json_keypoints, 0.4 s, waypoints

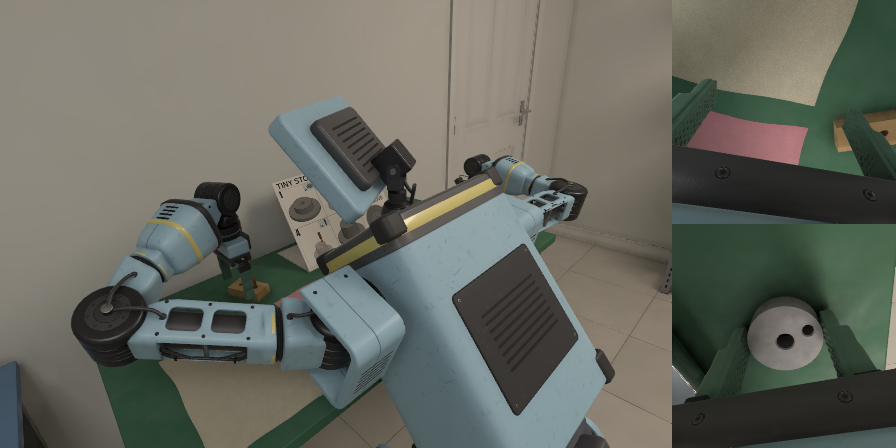R 345 -629 815, 0 0 -100, 1 -100 0, 60. L 412 274 950, 0 0 -100, 100 -3 0, 110. Base. Camera -320 546 1395, 72 -57 -40, -65 -76 -9
{"right": {"points": [345.8, -628.8, 935.0, 345.2, -588.7, 815.0, 345.8, -668.9, 815.0]}, "left": {"points": [412.0, 274.2, 1069.8, 476.5, 272.1, 949.5, 346.6, 275.4, 950.0]}, "base": [0.0, 0.0, 0.000]}

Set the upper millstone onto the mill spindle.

{"right": {"points": [345.8, -629.1, 947.0, 345.2, -595.4, 827.1, 345.7, -662.6, 827.0]}, "left": {"points": [412.2, 274.4, 1069.5, 476.7, 272.4, 949.2, 346.7, 275.7, 949.7]}, "base": [0.0, 0.1, 0.000]}
